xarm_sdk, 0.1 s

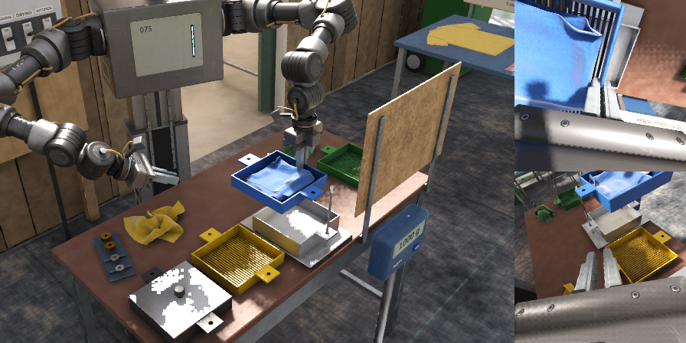R 492 -126 250, 4 88 -47, 100 -4 0, 12. L 559 226 237, 0 0 -100, -34 94 -1, 4. Base. Camera 1642 -446 1049, -75 37 -55, 44 90 1
right.set_servo_cartesian([491.9, -126.0, 250.3, 179.7, -61.8, 87.9])
right.set_gripper_position(90)
left.set_servo_cartesian([559.3, 225.6, 236.7, -179.7, 0.1, -159.9])
left.set_gripper_position(27)
base.move(0.0, 0.0, 0.0)

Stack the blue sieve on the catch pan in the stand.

right.set_servo_cartesian([491.6, -125.8, 250.6, 179.7, -61.6, 87.9])
left.set_servo_cartesian([549.5, 252.6, 237.5, -179.5, 0.0, -159.9])
left.set_gripper_position(0)
base.move(0.1, 0.0, 0.0)
